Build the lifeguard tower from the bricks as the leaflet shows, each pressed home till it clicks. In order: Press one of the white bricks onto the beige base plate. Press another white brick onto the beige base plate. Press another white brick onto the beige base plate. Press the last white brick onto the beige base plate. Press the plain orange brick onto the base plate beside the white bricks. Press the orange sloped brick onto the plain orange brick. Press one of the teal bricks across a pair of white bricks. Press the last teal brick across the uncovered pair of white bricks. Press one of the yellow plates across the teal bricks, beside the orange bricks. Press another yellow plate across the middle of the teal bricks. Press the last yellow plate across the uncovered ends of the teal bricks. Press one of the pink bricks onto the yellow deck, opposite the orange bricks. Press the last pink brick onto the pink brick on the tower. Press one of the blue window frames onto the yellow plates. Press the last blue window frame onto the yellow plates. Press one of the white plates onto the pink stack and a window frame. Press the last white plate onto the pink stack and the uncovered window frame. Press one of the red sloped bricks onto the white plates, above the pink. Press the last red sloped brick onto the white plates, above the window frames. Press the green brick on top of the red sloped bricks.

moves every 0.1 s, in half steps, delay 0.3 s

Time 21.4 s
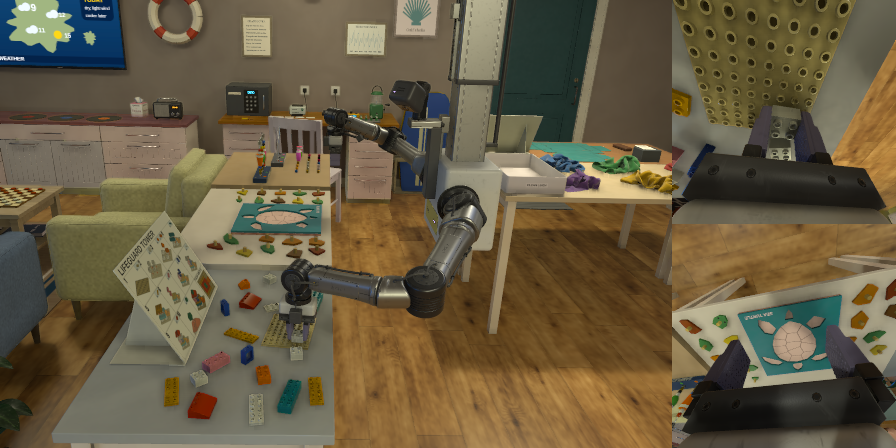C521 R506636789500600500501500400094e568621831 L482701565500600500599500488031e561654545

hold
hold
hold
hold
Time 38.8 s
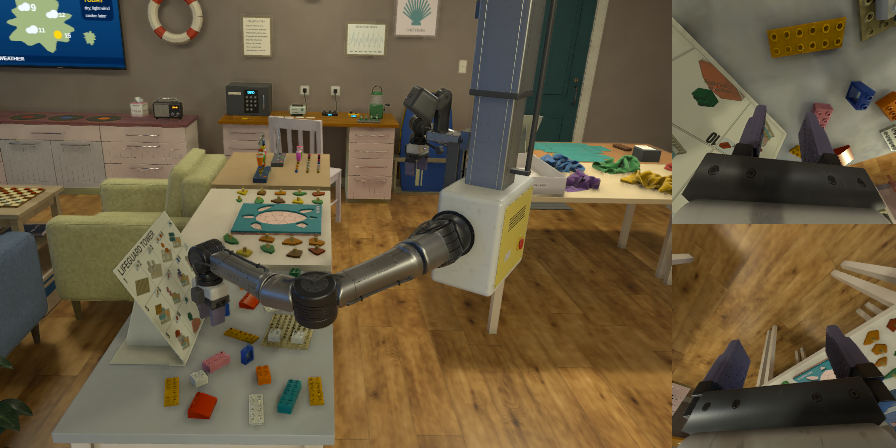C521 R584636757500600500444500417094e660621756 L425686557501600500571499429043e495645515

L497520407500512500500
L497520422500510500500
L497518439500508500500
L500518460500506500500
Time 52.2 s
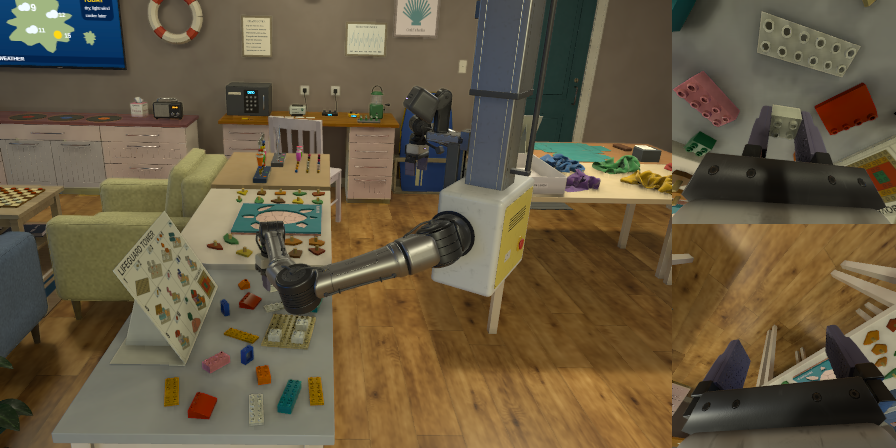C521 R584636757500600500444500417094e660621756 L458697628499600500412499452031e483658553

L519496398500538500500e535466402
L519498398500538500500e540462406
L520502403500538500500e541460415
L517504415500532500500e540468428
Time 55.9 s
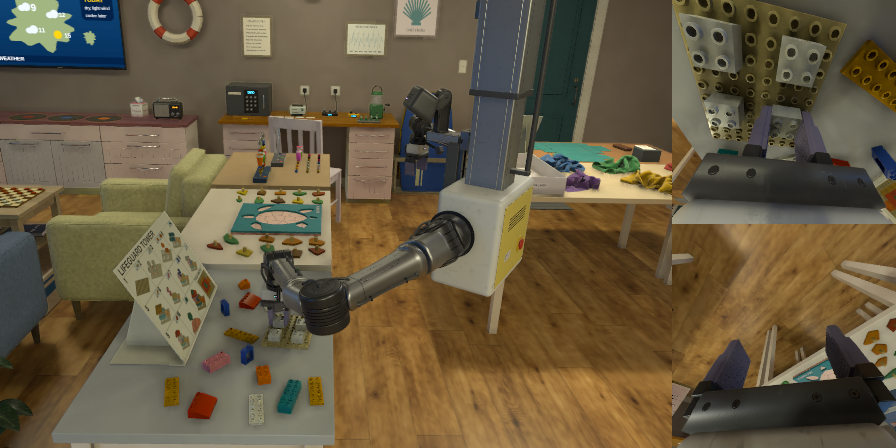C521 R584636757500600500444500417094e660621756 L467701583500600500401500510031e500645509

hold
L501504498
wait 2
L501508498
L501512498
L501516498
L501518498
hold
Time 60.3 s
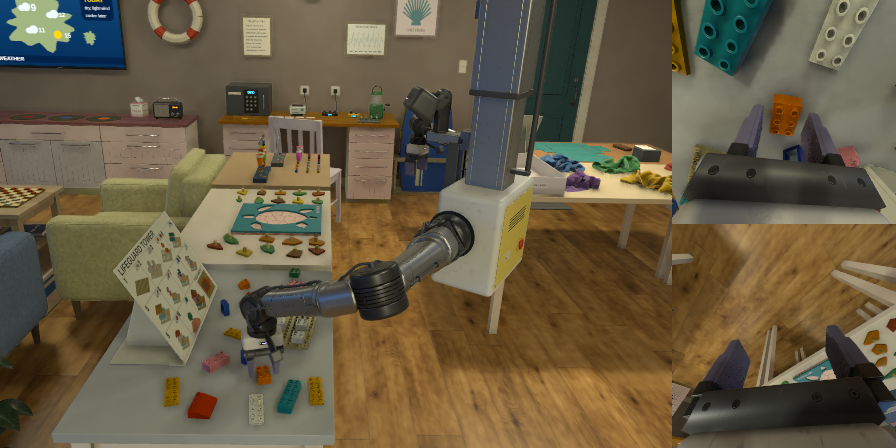C521 R584636757500600500444500417094e660621756 L463701525501600500403501475049e527623486

hold
L500500500500500500462
hold
hold
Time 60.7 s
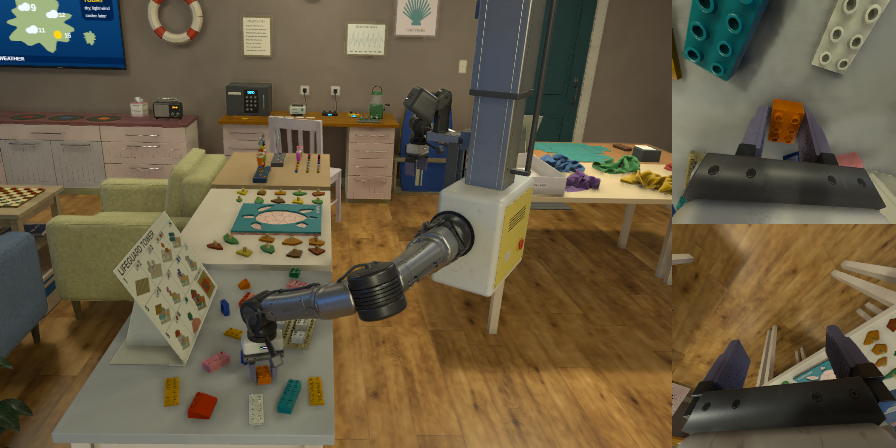C521 R584636757500600500444500417094e660621756 L463704525501600500403501475039e526623487

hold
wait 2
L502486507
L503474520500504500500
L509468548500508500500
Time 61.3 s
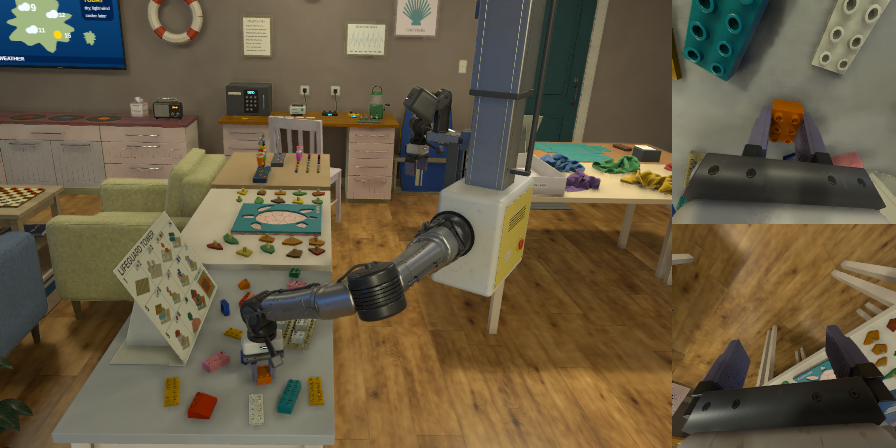C521 R584636757500600500444500417094e660621756 L463704525501600500403501475031e526623487

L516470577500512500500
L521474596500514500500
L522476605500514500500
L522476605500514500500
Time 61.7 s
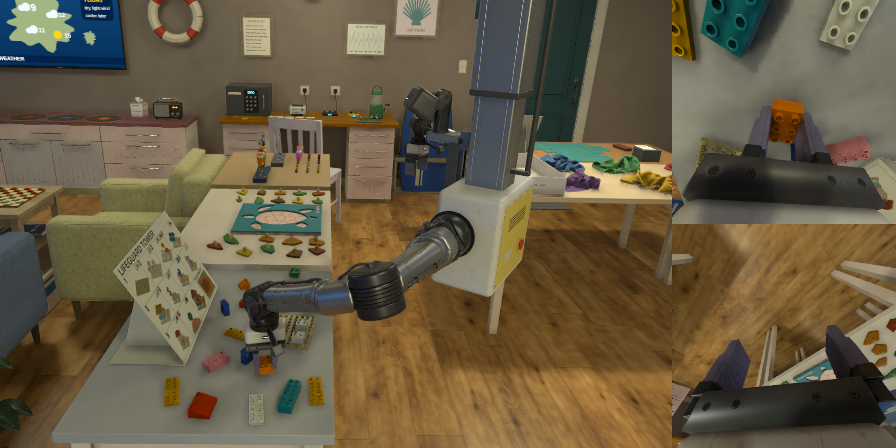C521 R584636757500600500444500417094e660621756 L464699532501600500402500478031e526623487

L522476605500514500500
L522478605500516500500
L522482607501516498500
L524486607503516499500
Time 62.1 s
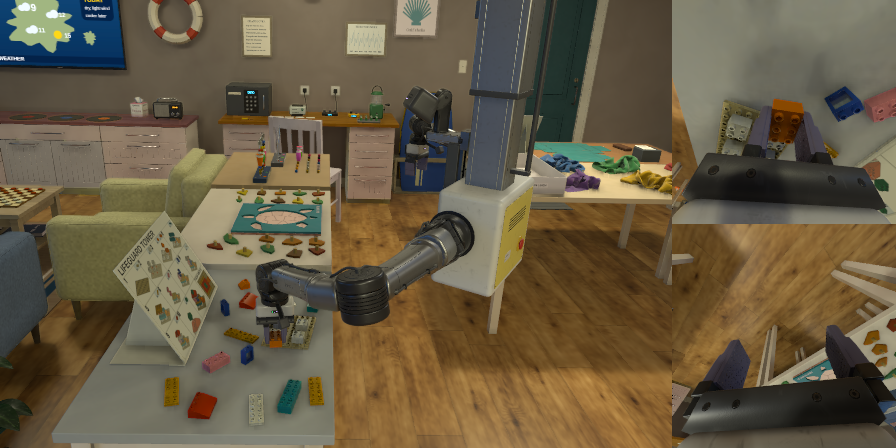C521 R584636757500600500444500417094e660621756 L469694553500600499401500488031e519628490

L522490605502514501500e440538563
L521502602500514500500e442542568
L518514593500514500500e448542570
L517536568501512498500
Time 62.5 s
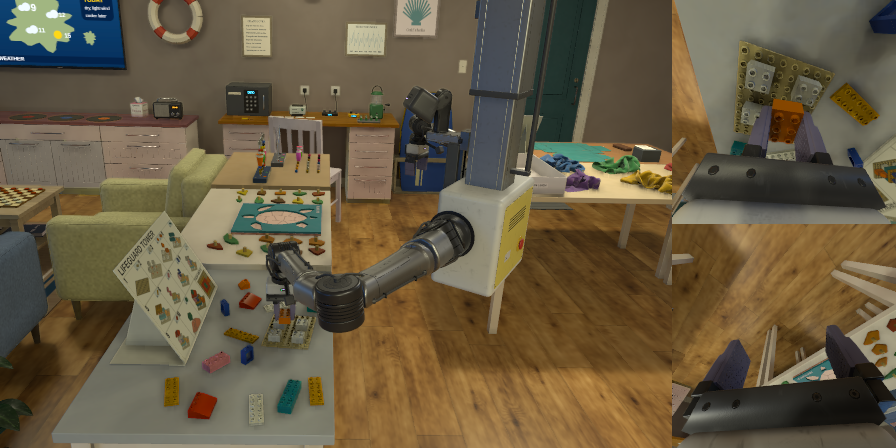C521 R584636757500600500444500417094e660621756 L473690575500600500400500499031e508637500

L510546540500508500500
L505542515500504500500
L501528503
L498516499500502500500
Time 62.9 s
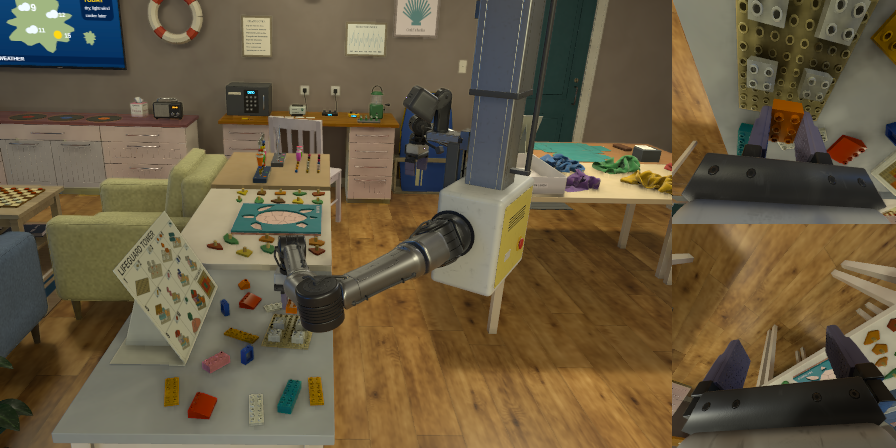C521 R584636757500600500444500417094e660621756 L476694592501600499400501508031e498645512

L498510499
hold
hold
L500500500
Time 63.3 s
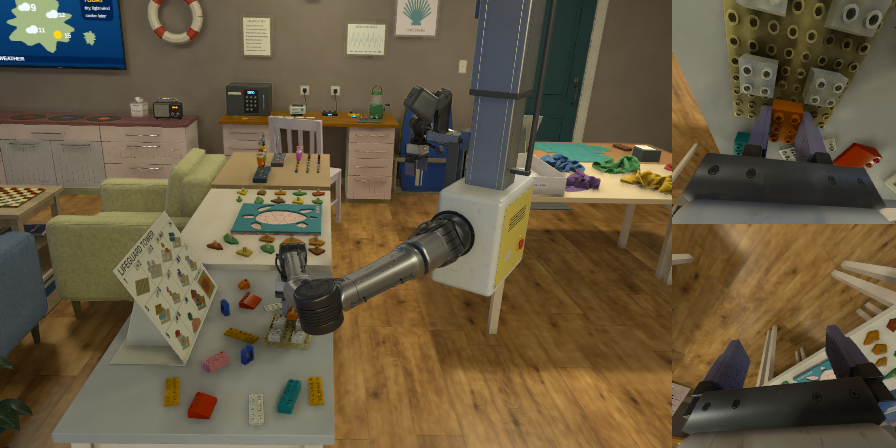C521 R584636757500600500444500417094e660621756 L477700593501600499401501510031e497648515

L500500500
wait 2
L501502496
L502504494
L500504494
hold
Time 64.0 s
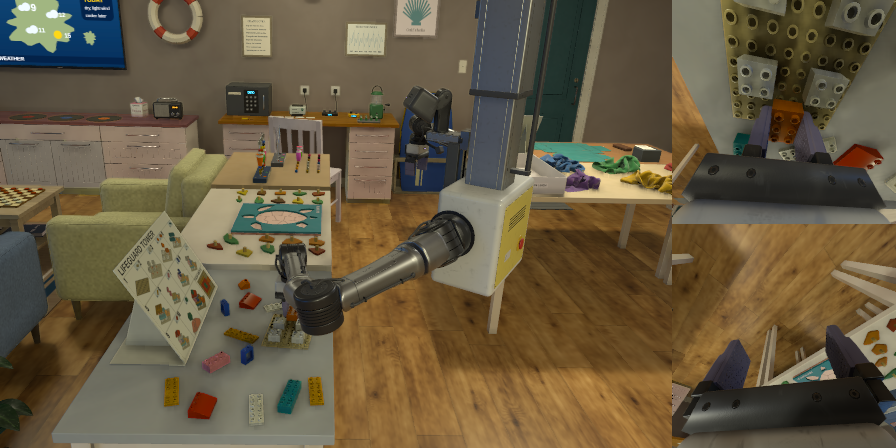C521 R584636757500600500444500417094e660621756 L477700593501600499401501510031e497649515

L499502497
hold
L500504500
L500506500
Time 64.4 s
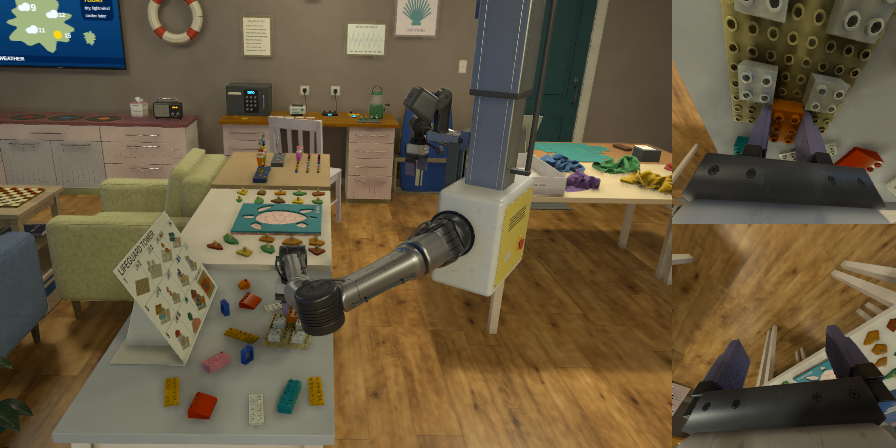C521 R584636757500600500444500417094e660621756 L477701592501600499401501510031e497648514

hold
hold
L500510500
L500514500
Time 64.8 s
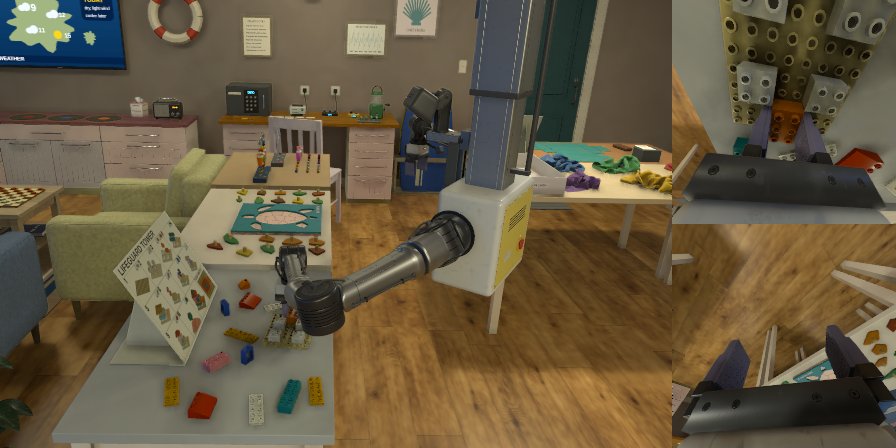C521 R584636757500600500444500417094e660621756 L477701592501600499401501510031e497649514

L500518500
L502522501
L502522501
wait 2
L500510500500500500510
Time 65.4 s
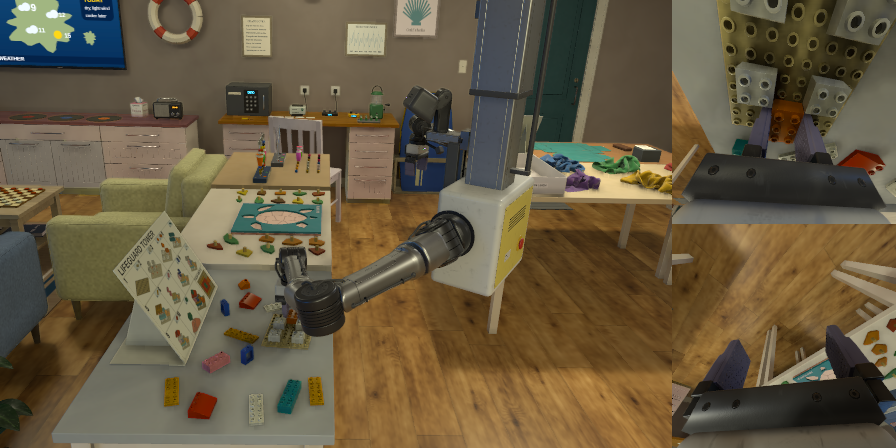C521 R584636757500600500444500417094e660621756 L477702592500600499401501510031e497649514

L502502501500500500512
L502500501
hold
hold
hold
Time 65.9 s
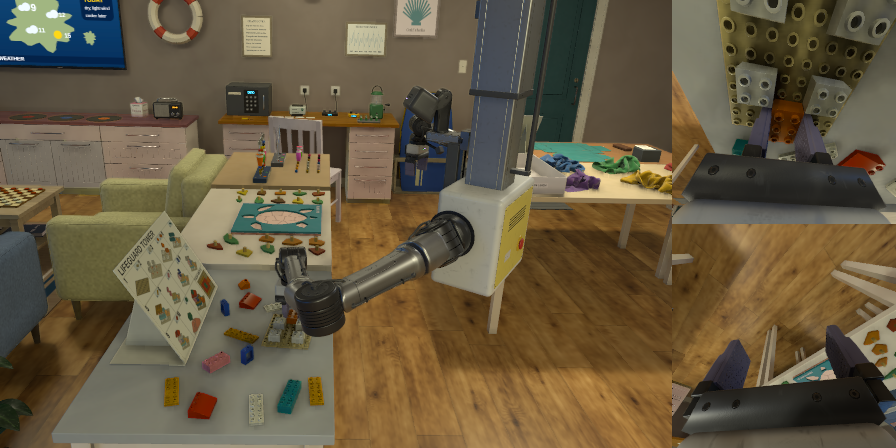C521 R584636757500600500444500417094e660621756 L477702592501600499401501510031e497649514

hold
L500496500
L500482500
L497466503500496500500
L483464517500476500500
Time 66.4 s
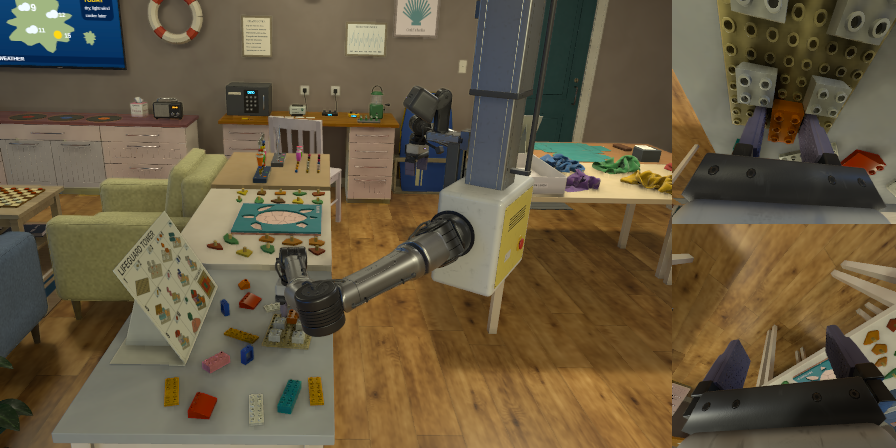C521 R584636757500600500444500417094e660621756 L477702592500600499401501510043e497649514

L469470537500454500506
L457482552500438500500
L452488559500432500500
L451494561500432500500e469514565
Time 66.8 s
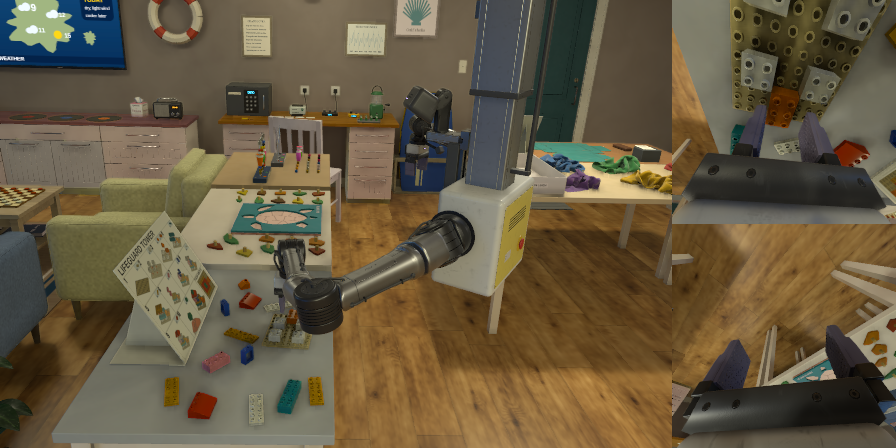C521 R584636757500600500444500417094e660621756 L475696594501600500400501499043e496648515

L449496560499432502500
L449496560499432502500
L449498560500432500500
L451498561502432501500
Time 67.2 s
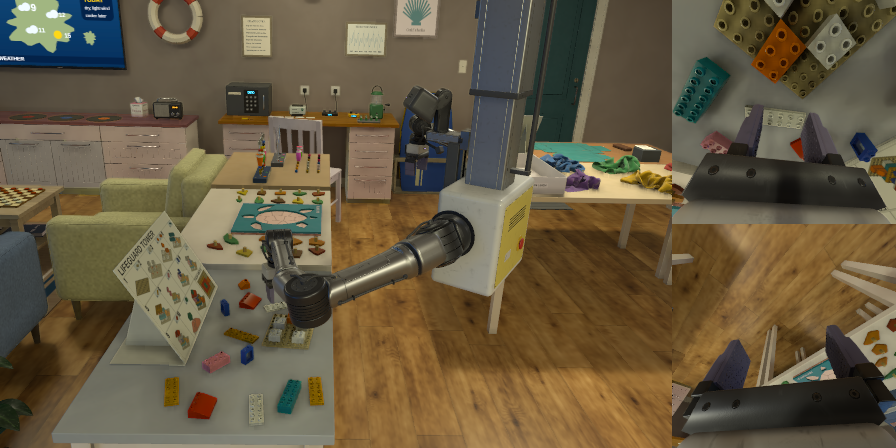C521 R584636757500600500444500417094e660621756 L465694606501600500411501453049e490652527

L451498561501432503500
L449498560499432502500
L449500560500432500500
L449500560500432500500
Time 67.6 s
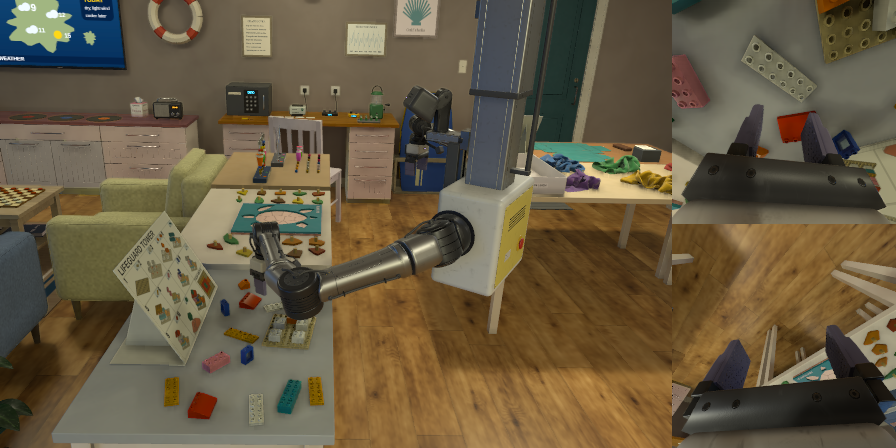C521 R584636757500600500444500417094e660621756 L454693618501600500444500417049e485655541

L451500561499432502500e492498578
L452502559499434502500e494492579
L453504555501438503500
L459508546499446502500
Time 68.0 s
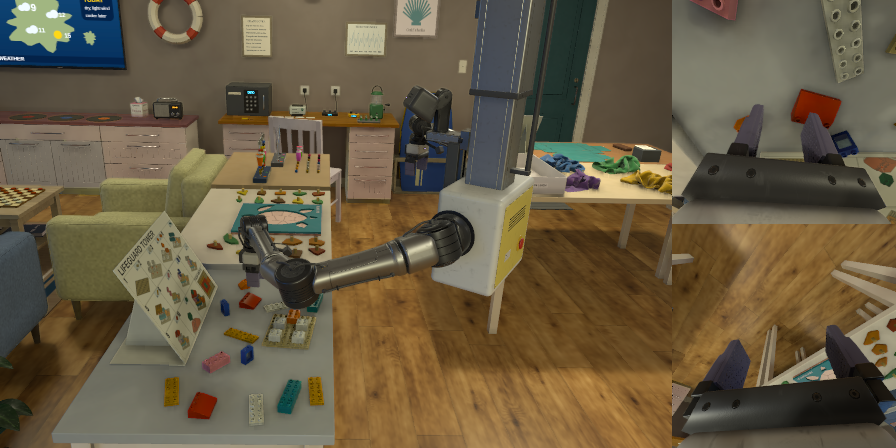C521 R584636757500600500444500417094e660621756 L444693631501600500490500401049e482656557

L468510539500456500500
L479512526500468500500
L488512515501478503500
L494508504
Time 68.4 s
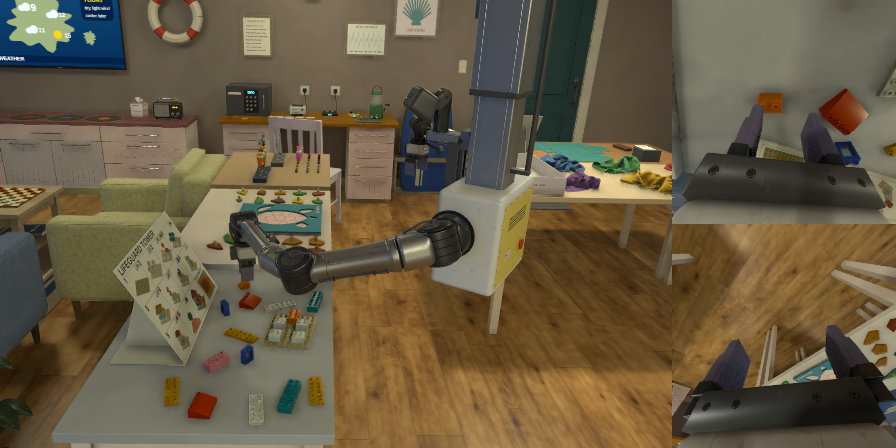C521 R584636757500600500444500417094e660621756 L435694641500600499531499405049e481655573

L498504499500496500500
hold
L500500500500500500500
L500502500
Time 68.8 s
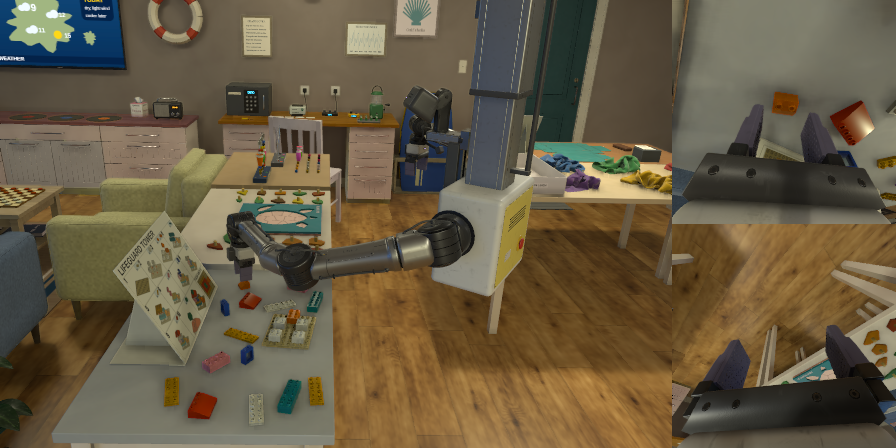C521 R584636757500600500444500417094e660621756 L432696644500600500544500410049e482655579

L498512499
L498524499
L500530500
L502530501502498501489
L500526500
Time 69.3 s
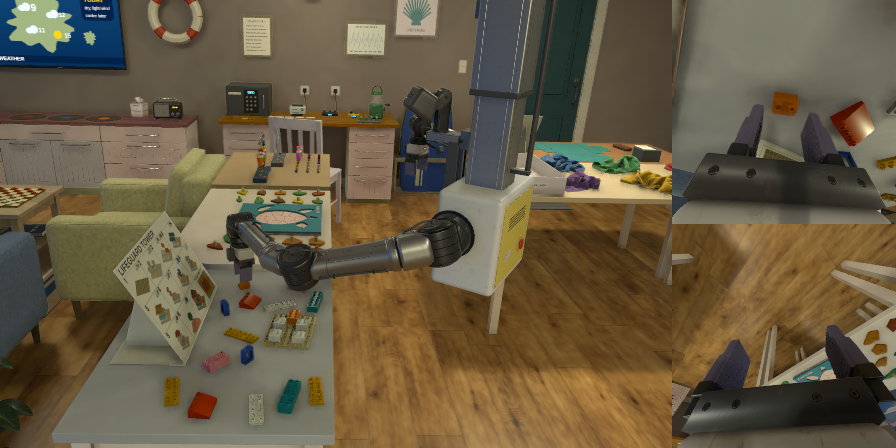C521 R584636757500600500444500417094e660621756 L432697644500600500544500410049e482656579

L498518499500500500500
L500510500
hold
hold
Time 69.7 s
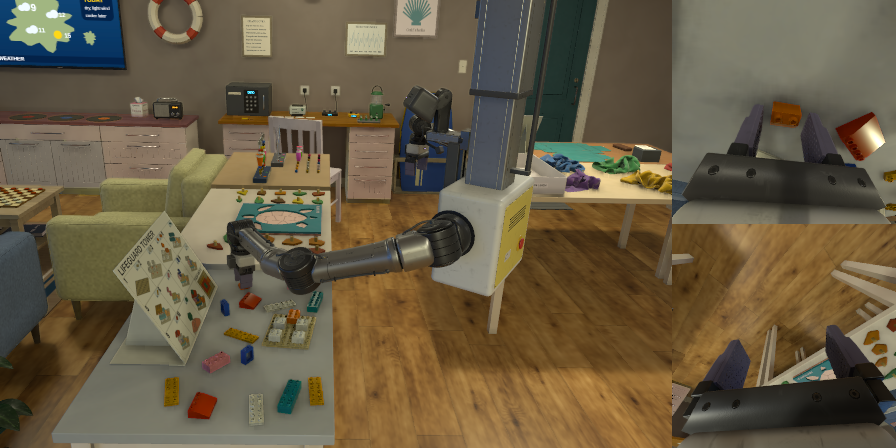C521 R584636757500600500444500417094e660621756 L432703644500600501545501411049e483659579

L498500499500500500463
hold
L500500500
hold
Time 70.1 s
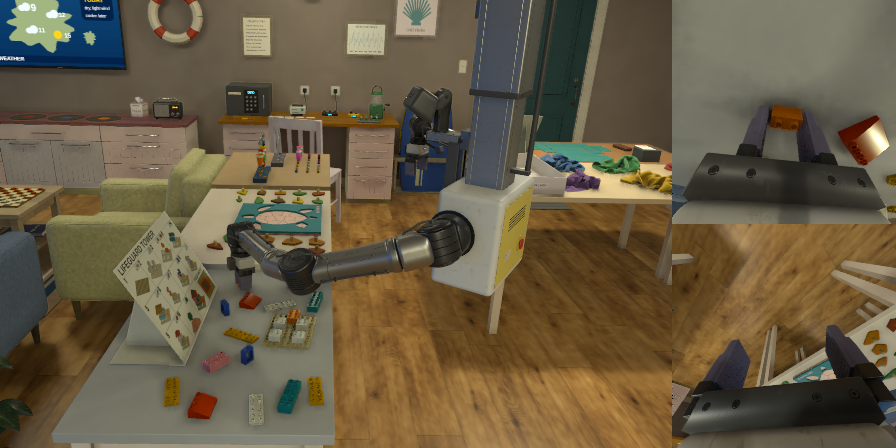C521 R584636757500600500444500417094e660621756 L432704644500600500544500410038e483659580

hold
hold
L501486498500506500500
L505472493500516500500
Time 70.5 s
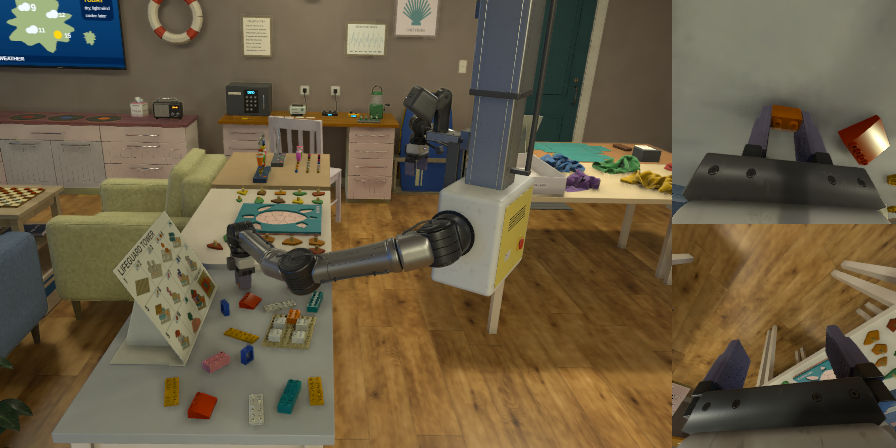C521 R584636757500600500444500417094e660621756 L432704644500600500544500410031e483659580

L517464479500534500500
L530466460500552500500e491488434
L544474446500562500500
L549480439500566500500
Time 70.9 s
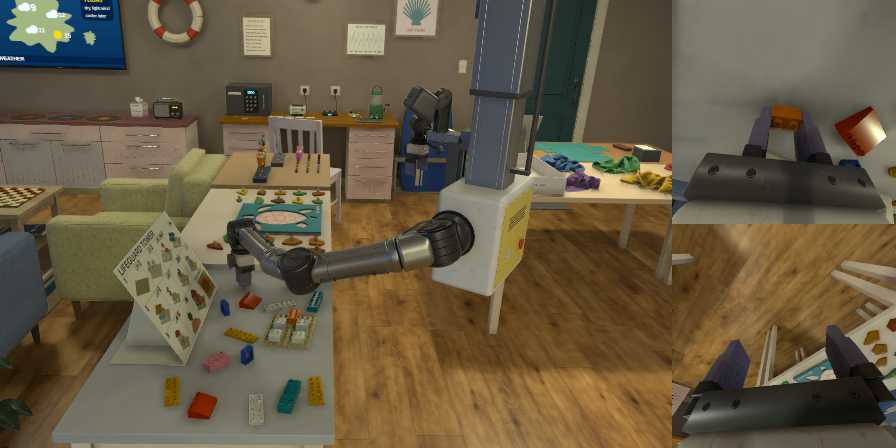C521 R584636757500600500444500417094e660621756 L433701643500600500537500407031e482658579

L551486438500568500500
L551488438499568497500
L549492437499568497500
L550492436501568498500
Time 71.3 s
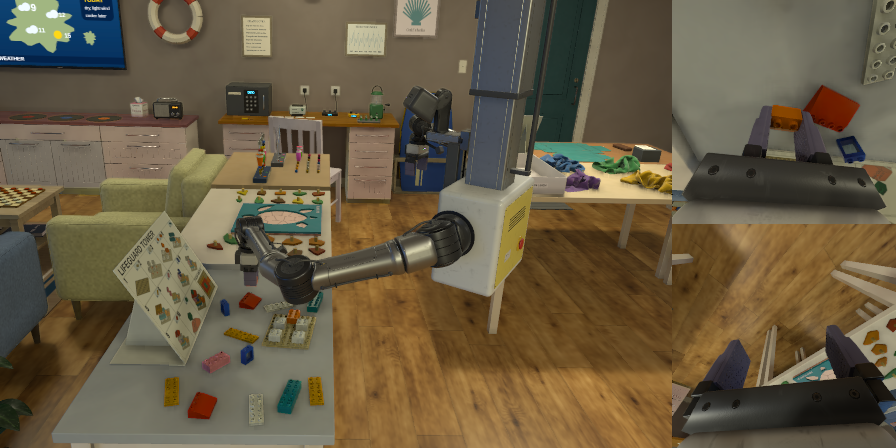C521 R584636757500600500444500417094e660621756 L442695632499600500494500400031e481657563

L552492436500568500500
L552494436500568500500
L551496438498568499500e519478426
L549494437499568497500
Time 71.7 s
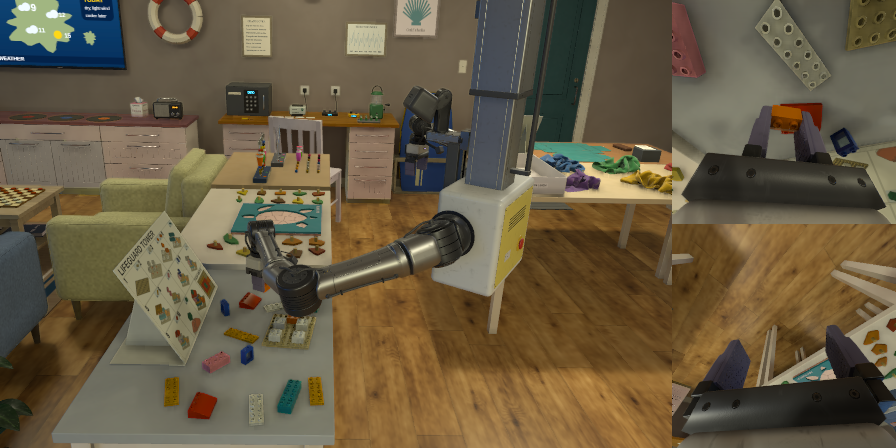C521 R584636757500600500444500417094e660621756 L452693620500600501448500414031e484656546

L550494436501568498500
L552498436501568498500
L551500438500566500500
L545502442500562500500
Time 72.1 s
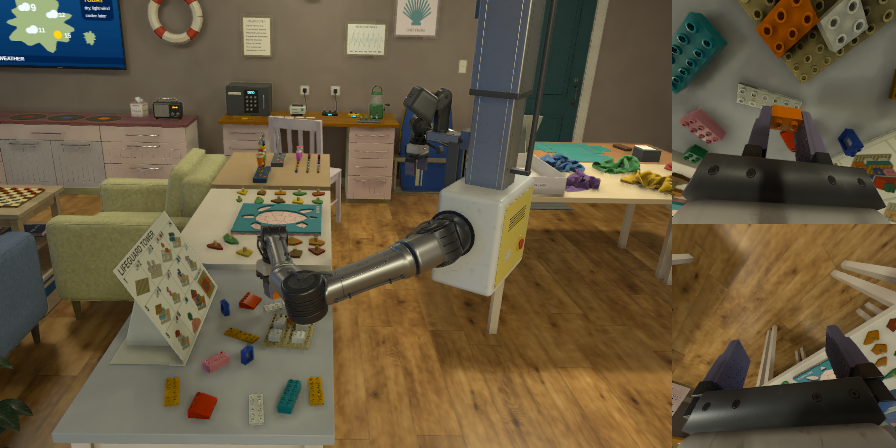C521 R584636757500600500444500417094e660621756 L463692607500600500414500449031e488652531

L537506452500552500500
L529510462498542499500
L519514477498528499500
L508514490500516500500
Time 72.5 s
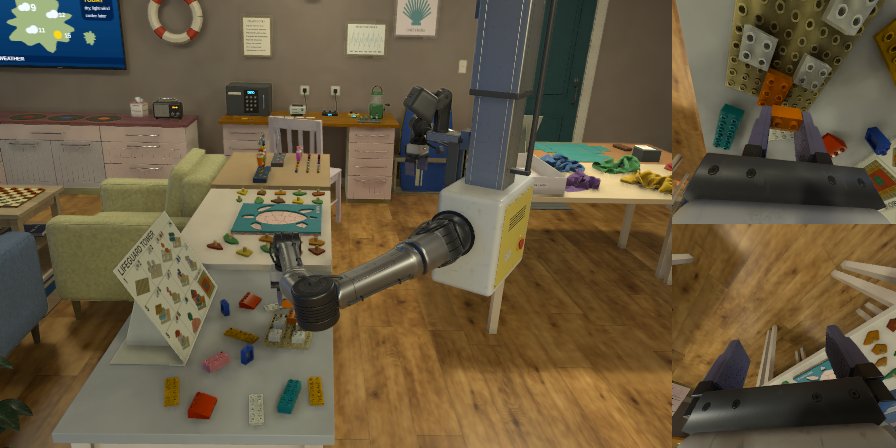C521 R584636757500600500444500417094e660621756 L473692594500600501400500492031e495647517

L501512498
L500508500
hold
L500502500
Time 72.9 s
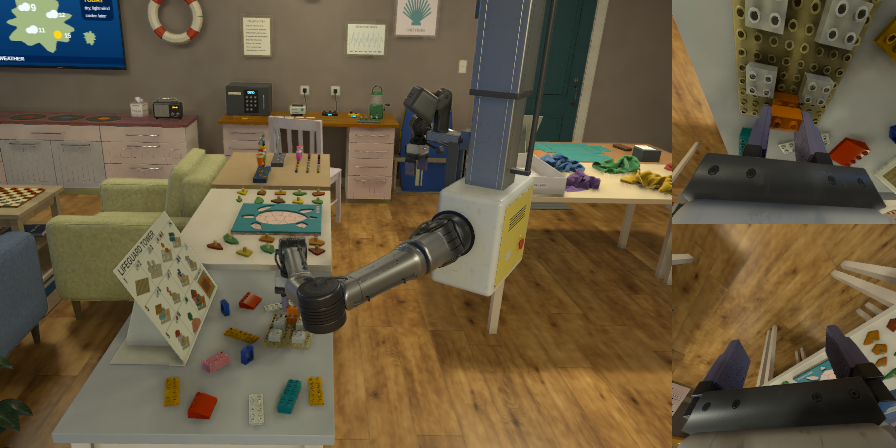C521 R584636757500600500444500417094e660621756 L477695590500600500401500510031e498646512

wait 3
L499502502
L501504503498500499500
L501506503
hold
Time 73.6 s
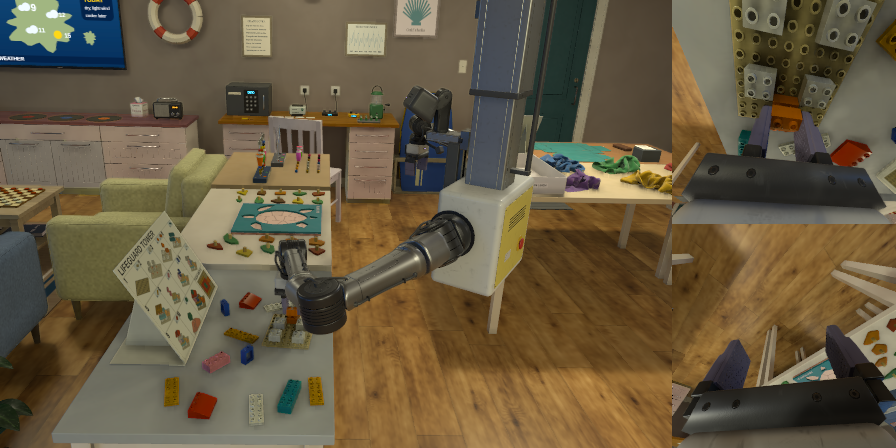C521 R584636757500600500444500417094e660621756 L476696590500600500401500510031e498646511

L500506500
L500506500
hold
hold
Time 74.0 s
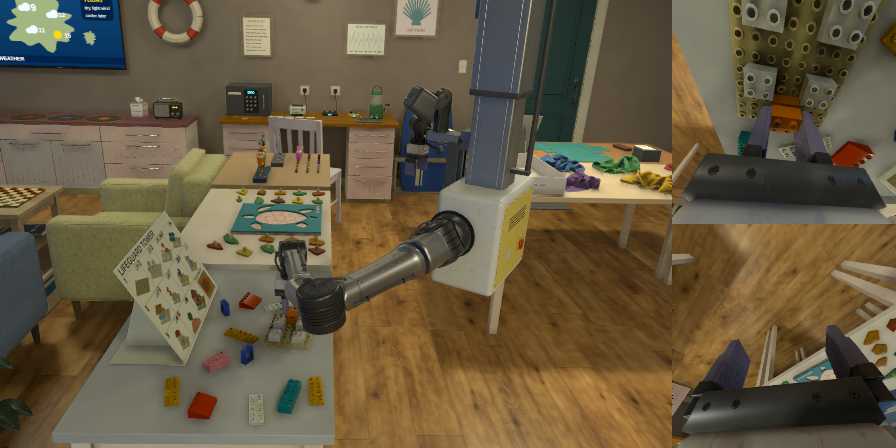C521 R584636757500600500444500417094e660621756 L477697591500600499401500510031e498647512

L500508500
L500512500
L500514500
L500516500
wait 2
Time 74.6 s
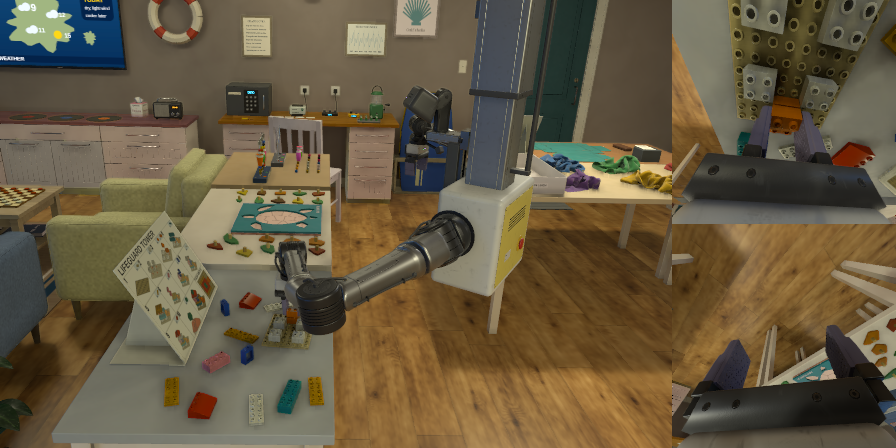C521 R584636757500600500444500417094e660621756 L477697591500600499401501510031e498647512

L500506500500500500510
L501502498500500500512
L500500500
hold
L500500500
hold
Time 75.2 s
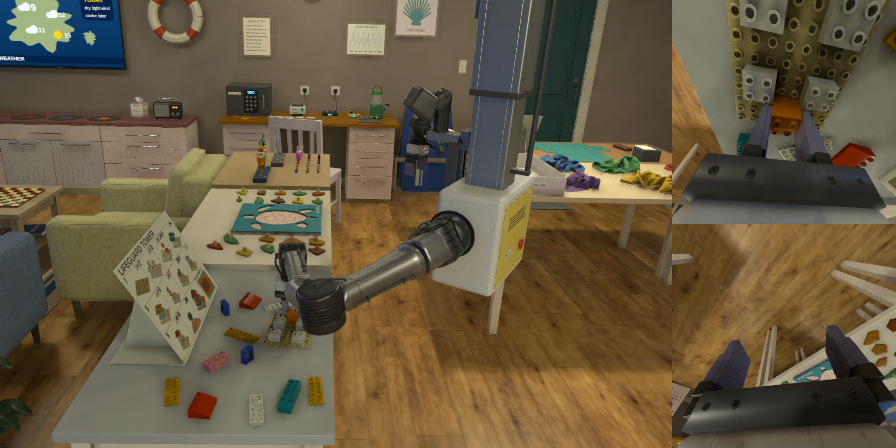C521 R584636757500600500444500417094e660621756 L477698591500600500401500510030e498647512

hold
L500496500
L500480500
L502464505500500500506
L520462533500502500500
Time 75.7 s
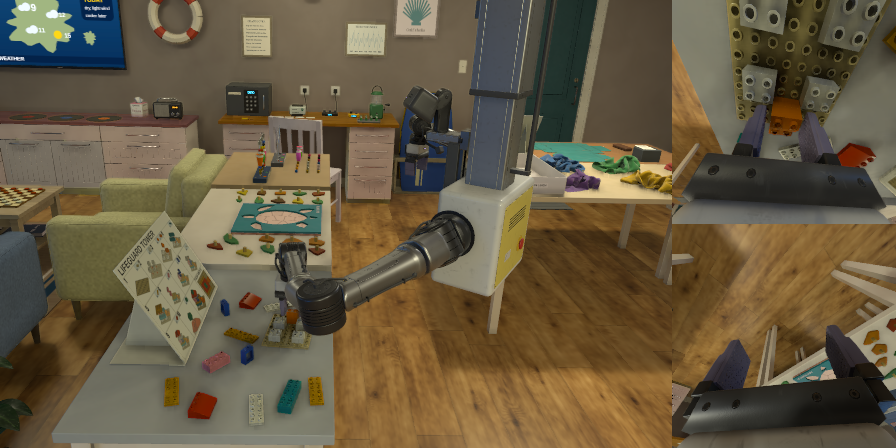C521 R584636757500600500444500417094e660621756 L477698591500600500401500510043e498647512

L539474566500504500500
L551492590500506500500e458526576
L554508595500506500500
L548516582500506500500
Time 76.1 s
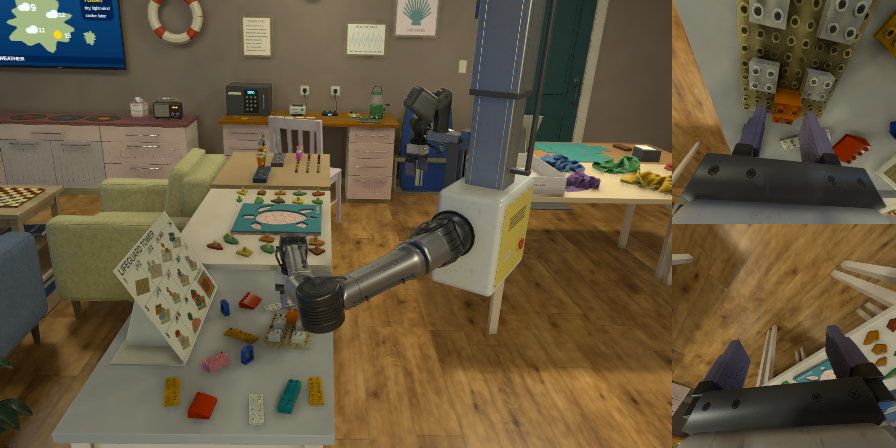C521 R584636757500600500444500417094e660621756 L478692593500600500401500511043e497646514

L541520567
L528520545502502501500
L516520525
L507514511500502500500
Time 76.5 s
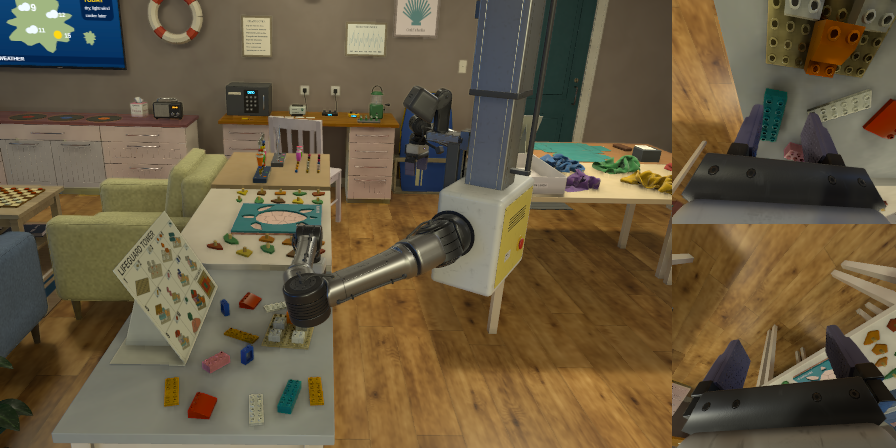C521 R584636757500600500444500417094e660621756 L488692611500600500401500515049e489653530

L501506503
hold
hold
L498512499
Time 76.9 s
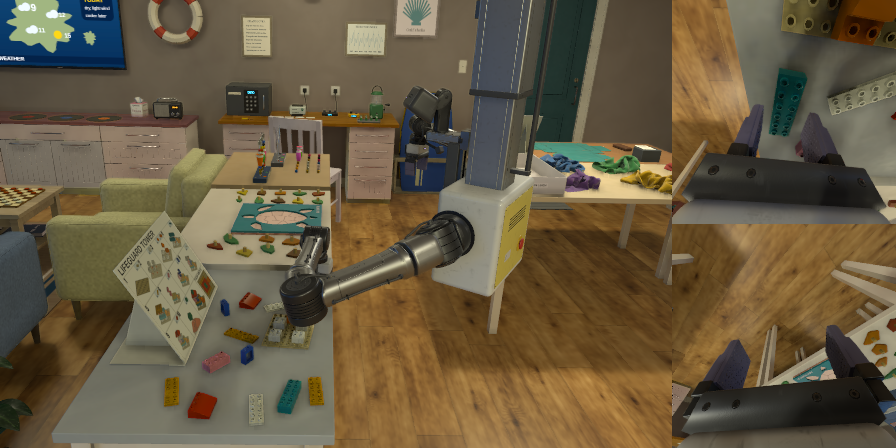C521 R584636757500600500444500417094e660621756 L492696618500600500401500516049e487657537

L498526499
L499534497
L500530500501502498490
L500526500
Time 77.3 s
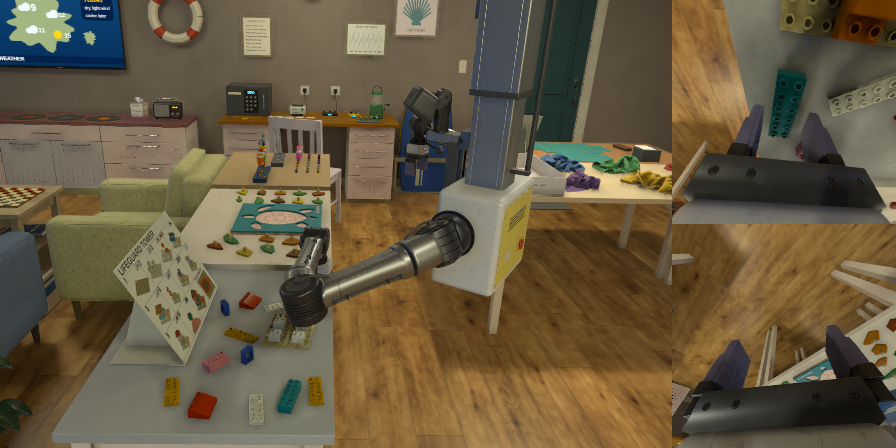C521 R584636757500600500444500417094e660621756 L492698618500600500401500516049e487657537

L500520500500500500500
L500510500
hold
hold
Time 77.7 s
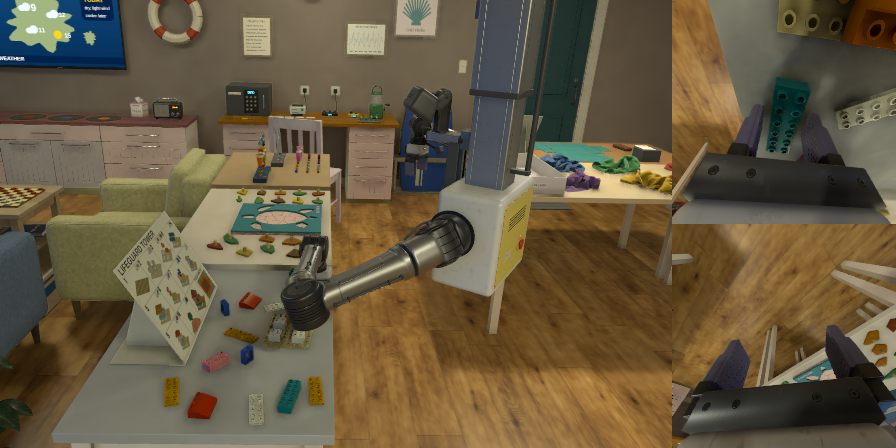C521 R584636757500600500444500417094e660621756 L492704618501600500401501517049e488660536

hold
L500500500500500500460
L500500500500500500462
hold
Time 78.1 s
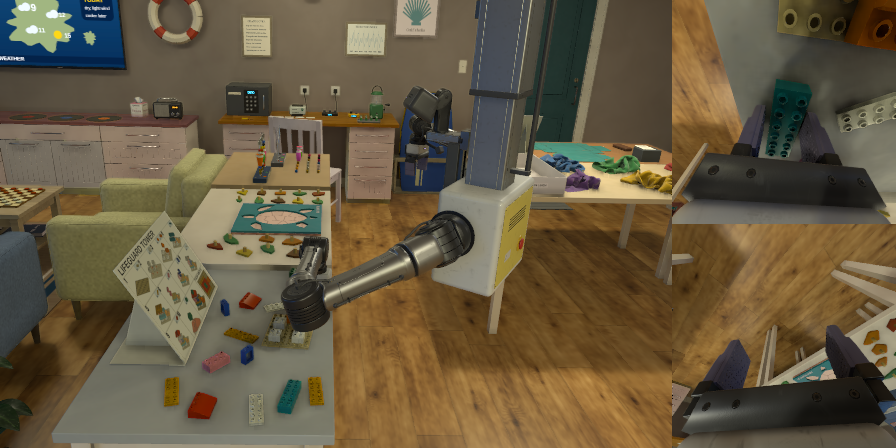C521 R584636757500600500444500417094e660621756 L492705618500600500401500517040e488660536

hold
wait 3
L501482498
L498464493
L494446472500498500500
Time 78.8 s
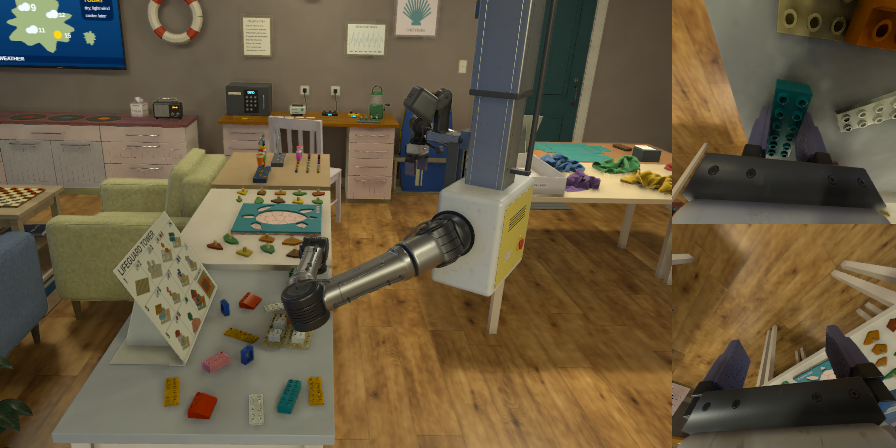C521 R584636757500600500444500417094e660621756 L492705618500600500401500517031e488660536

L486438446500496500500
L482446416500496500500
L480462400500496500500
L481476392500496500500
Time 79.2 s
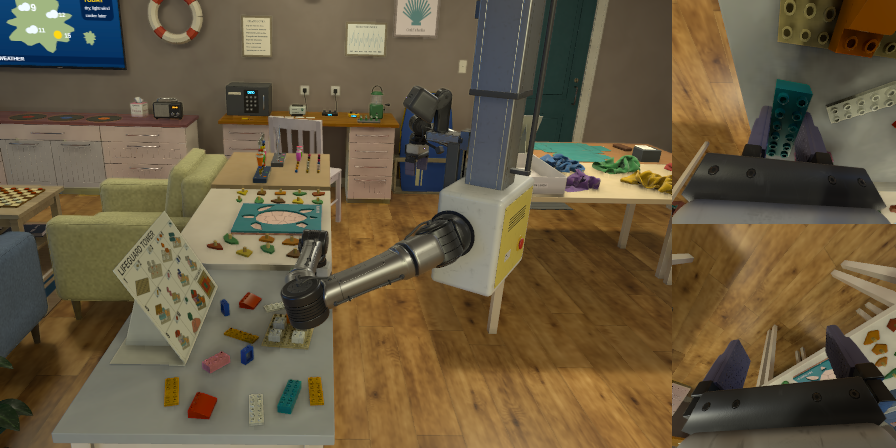C521 R584636757500600500444500417094e660621756 L491697614500600500401500516031e488657534

L481482392500496500500
L480494394500496500500
L480504400500496500500
L484518419498496499500
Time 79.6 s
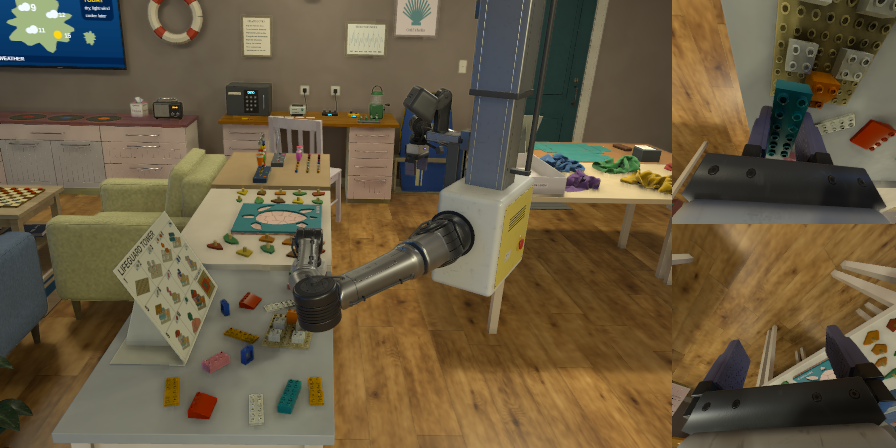C521 R584636757500600500444500417094e660621756 L487689594500600501401500513031e496647515

L487530444
L494532472500498500500
L497528490
L501518498
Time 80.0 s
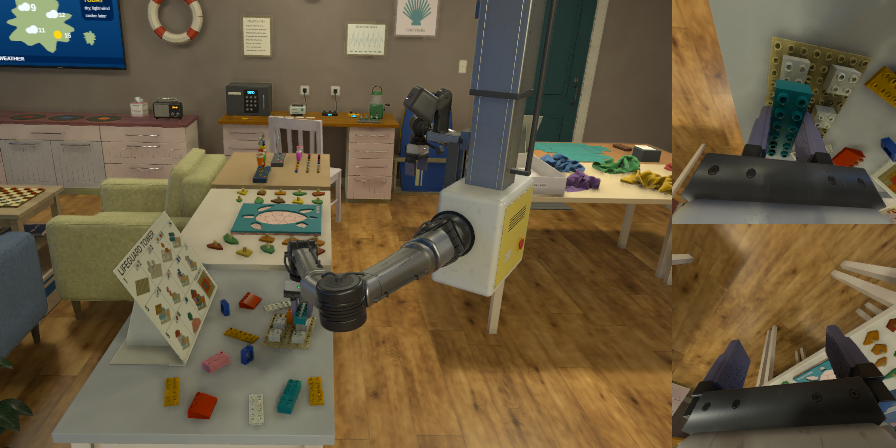C521 R584636757500600500444500417094e660621756 L484691575500600500401500510031e509636499

L500510500
L499504502
hold
hold
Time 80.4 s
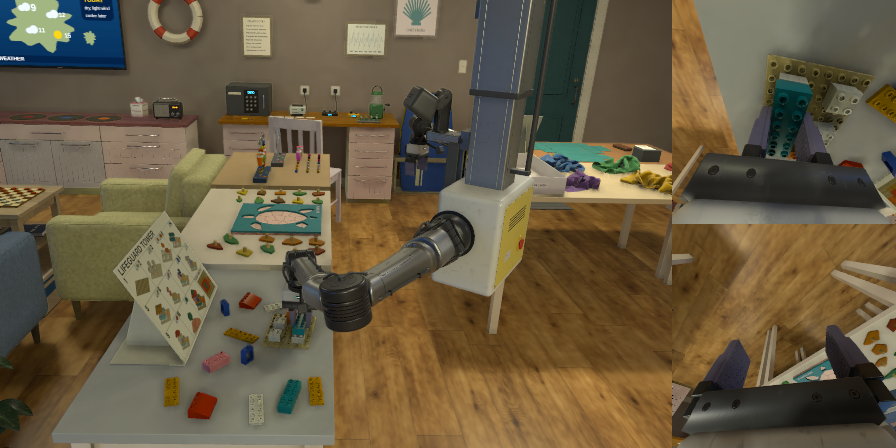C521 R584636757500600500444500417094e660621756 L483696572500600500400500510031e511635497

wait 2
L499502502
L499504504498500499500
L497504503
hold
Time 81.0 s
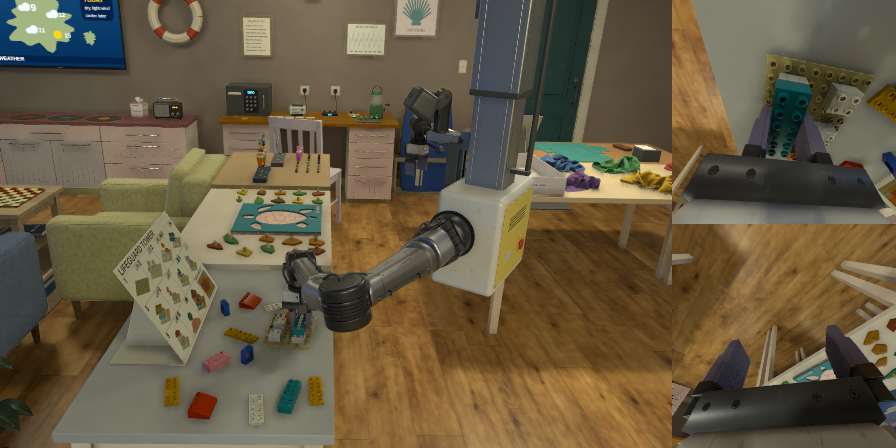C521 R584636757500600500444500417094e660621756 L483696573500600500400500510031e511636497

L499502502
L499504502
L500506500
L500506500
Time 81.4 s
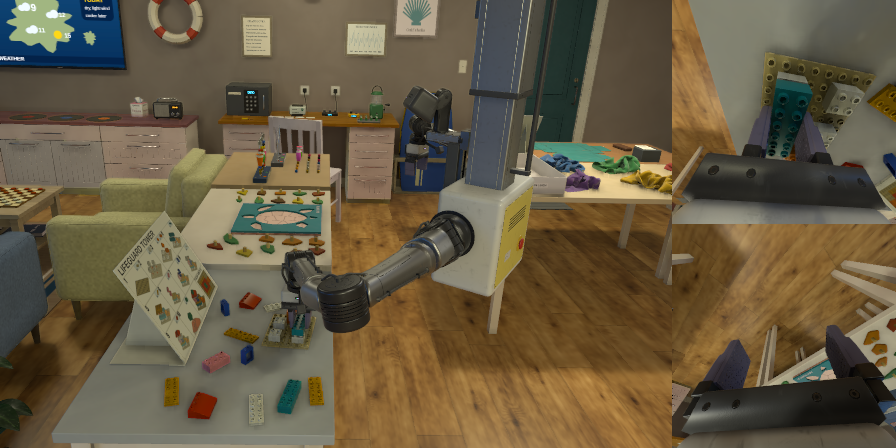C521 R584636757500600500444500417094e660621756 L483697573501600499400501510031e510636498

hold
hold
L500510500
L500516500
L500522500
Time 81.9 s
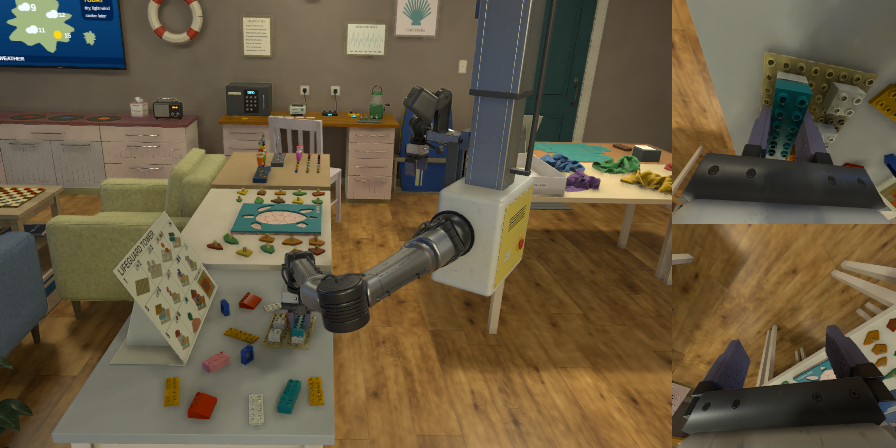C521 R584636757500600500444500417094e660621756 L483697573501600500400501510031e510637498

L500526500
L500524500
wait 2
L501512498499500502510
L501502498499500502511
